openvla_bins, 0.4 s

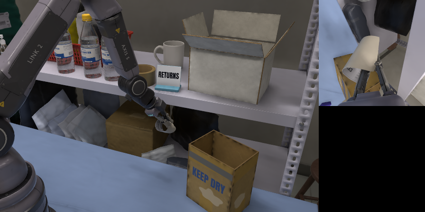R 27 49 894, 49 54 69, 29 -84 45, 1. Camera 640, 0 -89 -45

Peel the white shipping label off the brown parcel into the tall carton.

148 121 94 129 156 179 0
